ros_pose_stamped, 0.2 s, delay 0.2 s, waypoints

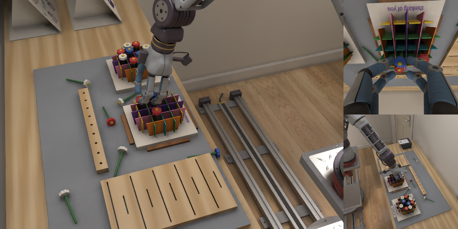R 684 -410 112, 30 0 -95, 1 100 0, 24, tips 18 -20 147, 18 20 146, -18 20 146, -18 -20 146. Base. Camera 862 333 777, -23 -68 -70, -95 32 0
pose: {position: {x: 0.6836, y: -0.4103, z: 0.1119}, orientation: {x: 0.005, y: 0.988, z: -0.001, w: 0.154}}
gripper: {position: 0.0243}
thumb: {thumb_x: 0.0185, thumb_y: -0.0201, thumb_z: 0.1465}
index: {index_x: 0.0184, index_y: 0.0202, index_z: 0.1463}
middle: {middle_x: -0.0184, middle_y: 0.0198, middle_z: 0.1461}
ring: {ring_x: -0.0184, ring_y: -0.0199, ring_z: 0.1461}
base: {forward: 0.0000, left: 0.0000, turn_left: 0.000}

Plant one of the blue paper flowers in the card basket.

pose: {position: {x: 0.6817, y: -0.4097, z: 0.1539}, orientation: {x: 0.005, y: 0.988, z: 0.000, w: 0.156}}
gripper: {position: 0.0302}
thumb: {thumb_x: 0.0185, thumb_y: -0.0231, thumb_z: 0.1465}
index: {index_x: 0.0184, index_y: 0.0232, index_z: 0.1463}
middle: {middle_x: -0.0184, middle_y: 0.0229, middle_z: 0.1461}
ring: {ring_x: -0.0184, ring_y: -0.0229, ring_z: 0.1461}
base: {forward: 0.0000, left: 0.0006, turn_left: 0.000}
